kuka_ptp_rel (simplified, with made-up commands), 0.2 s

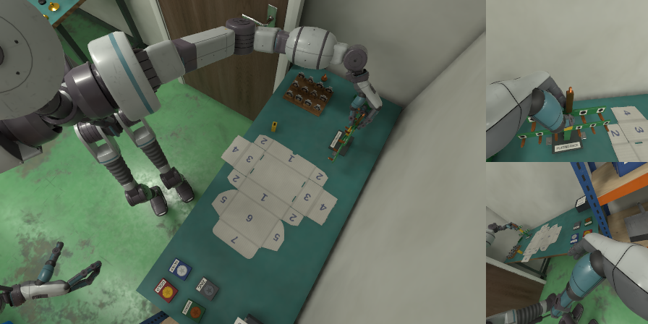R joints 75 90 -86 124 143 -44 -14, 370 -246 176, -60 67 -44, 80 55 -24, 119, tips 21 -14 152, 30 130 154, 6 130 155. L joints -19 56 60 78 96 -60 0, 405 894 185, 33 -43 -84, -80 -59 -1, 3, tips 23 -40 153, 26 -71 156, 9 -56 78. Torso joints 481. Base. Camera 656 248 1183, -30 16 -94, 47 88 0

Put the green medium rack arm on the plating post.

L: PTP_REL {A1 0.61, A2 -0.22, A3 -1.00, A4 -0.48, A5 0.02, A6 0.51, A7 -0.63}
L: GRIP(0.0)
L: SET_thumb({thumb_x -1.6, thumb_y 8.5, thumb_z 2.5})
L: SET_index({index_x -1.4, index_y -9.1, index_z 3.4})
